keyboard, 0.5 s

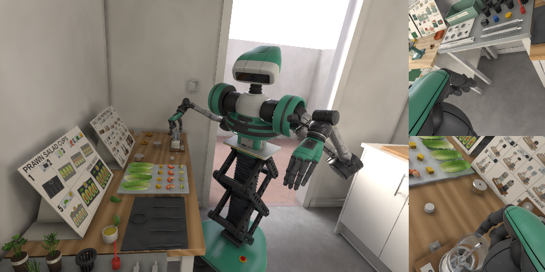R -149 477 1398, 13 98 -17, -76 0 -65, 33, tips 15 13 124, 15 79 125, 7 45 63, -10 43 56, -22 42 51. L 331 333 624, 0 100 0, 68 0 73, 96, tips 15 12 123, 21 -106 124, 4 -106 125, -13 -107 122, -28 -104 102. Base. Camera 1397, 3 33 94, 100 -10 0

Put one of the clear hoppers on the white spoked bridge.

R> f10 x15
